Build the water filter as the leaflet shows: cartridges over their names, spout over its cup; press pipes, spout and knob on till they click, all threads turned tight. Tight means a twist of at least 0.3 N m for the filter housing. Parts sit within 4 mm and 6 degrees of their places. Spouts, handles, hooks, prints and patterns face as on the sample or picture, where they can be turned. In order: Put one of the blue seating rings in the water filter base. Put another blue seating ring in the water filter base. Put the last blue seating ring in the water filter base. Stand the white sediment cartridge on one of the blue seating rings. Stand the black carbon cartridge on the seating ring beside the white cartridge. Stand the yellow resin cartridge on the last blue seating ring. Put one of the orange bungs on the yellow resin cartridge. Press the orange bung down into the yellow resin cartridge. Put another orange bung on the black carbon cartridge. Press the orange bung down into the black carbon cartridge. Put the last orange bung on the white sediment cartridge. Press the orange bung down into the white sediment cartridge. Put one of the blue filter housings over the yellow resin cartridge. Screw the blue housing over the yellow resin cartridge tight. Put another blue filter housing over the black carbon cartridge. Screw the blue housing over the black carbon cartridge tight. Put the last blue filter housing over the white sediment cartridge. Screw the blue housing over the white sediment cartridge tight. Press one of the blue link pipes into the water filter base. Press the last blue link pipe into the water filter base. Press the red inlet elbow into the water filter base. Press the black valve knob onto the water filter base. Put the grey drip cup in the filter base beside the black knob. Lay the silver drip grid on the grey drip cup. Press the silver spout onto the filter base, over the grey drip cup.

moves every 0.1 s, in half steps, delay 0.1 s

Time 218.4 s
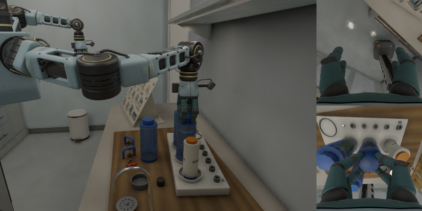C518 R528562414500600500507500400024t519479630i519520630m481518630r481482630e469517365 L386532564500600500567500426112t519566631i519434631m481434631r481566631e314469538

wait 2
Rt500508498i501487496m501488496r501511496
Rt500503500i500495499m500496499r500504499
Rt500499500i500501500m500501500r500499500
Rt500497500i500503500m500503500r500497500
Rt500495500i500505500m500505500r500495500
Rt500494500i500506500m500508500r500490500
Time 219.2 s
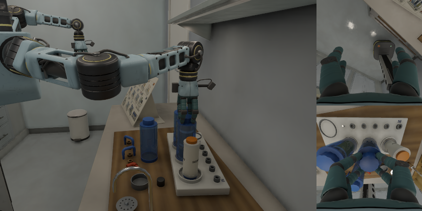C518 R528562414500600500505500400029t519477631i519522631m481520630r481481630e469517365 L386532564500600500567500426112t519566631i519434631m481434631r481566631e314469539

Rt500494500i500506500m500508500r500489500
R499498499t500498500i500504500m500505500r500491500
Rr500497500
Ri500502501r500501501
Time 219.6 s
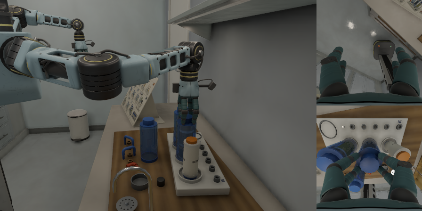C518 R528562414500600500505500400040t519471631i519527631m481528630r481471630e469517365 L386533564500600500567500426112t519566631i519434631m481434631r481566631e314469538

hold
Ri500500501
Ri500499500m500500501
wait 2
R493478498500482497500t500499501i500501500m500501500r500499500
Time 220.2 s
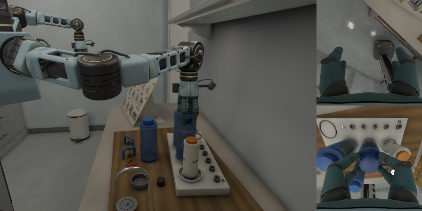C518 R528562414500600500505500400040t519472631i519528631m481528631r481472631e469517365 L386532564500600500567500426112t519566631i519434631m481434631r481566631e314469538

R489462500497464494500t500497501i500503500m500503500r500496500
R482460501495442491500
R476474503493428490500t500498500
R473486503492420488500
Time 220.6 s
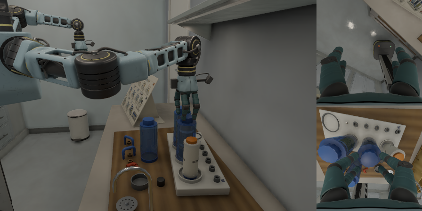C518 R527557414503600499524498403044t519470632i519530631m481530631r481470631e469515364 L386532564500600500567500426112t519566631i519434631m481434631r481566631e314469538

R470494503490416490500t500498500i500503500m500503500r500498500
R463494507488410490500
R454492515485404490500t500496500i500504500m500504500r500496500
R444492522482394489500
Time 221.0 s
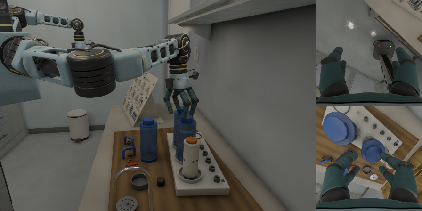C518 R522556415510599497565491425048t519468632i519532631m481532631r481468631e467514360 L386532564500600500567500426112t519566631i519434631m481434631r481566631e314469538

R438494527479386489500t500496500i500504500m500504500r500495500
R434498529475382491500
R435500530471382492500t500496500i500505500m500504500r500496500
R437500529468382492500
